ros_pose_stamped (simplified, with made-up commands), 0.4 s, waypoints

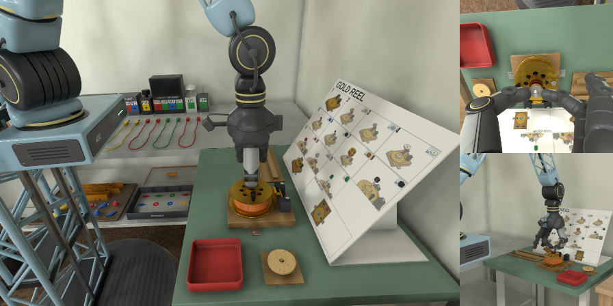R 541 -179 98, 1 -1 -100, 21 98 -1, 17, tips 0 -22 158, 30 100 175, 0 19 160, -30 100 175. Camera 444 -643 420, 9 88 -47, 99 -12 -4
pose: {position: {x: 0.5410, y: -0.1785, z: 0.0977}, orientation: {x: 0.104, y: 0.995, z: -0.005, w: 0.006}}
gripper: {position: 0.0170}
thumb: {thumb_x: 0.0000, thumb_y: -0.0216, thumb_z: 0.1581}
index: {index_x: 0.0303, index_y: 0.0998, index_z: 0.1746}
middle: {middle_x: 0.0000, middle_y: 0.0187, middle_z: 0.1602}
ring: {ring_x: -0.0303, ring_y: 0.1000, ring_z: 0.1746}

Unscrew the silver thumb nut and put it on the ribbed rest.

pose: {position: {x: 0.5397, y: -0.1789, z: 0.0956}, orientation: {x: -0.330, y: 0.944, z: -0.003, w: 0.002}}
gripper: {position: 0.0025}
thumb: {thumb_x: 0.0000, thumb_y: -0.0116, thumb_z: 0.1526}
index: {index_x: 0.0303, index_y: 0.0995, index_z: 0.1748}
middle: {middle_x: 0.0000, middle_y: 0.0015, middle_z: 0.1507}
ring: {ring_x: -0.0303, ring_y: 0.0996, ring_z: 0.1747}
